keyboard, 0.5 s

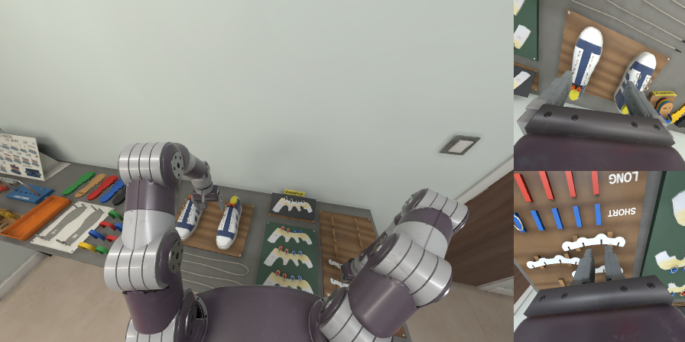R 381 832 205, -1 100 1, -99 -1 11, 22. L -204 635 434, 0 100 0, -100 0 2, 94. Base. Camera 886, 0 69 72, 100 0 0

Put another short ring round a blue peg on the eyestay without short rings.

R> d91 f9 s63 e4
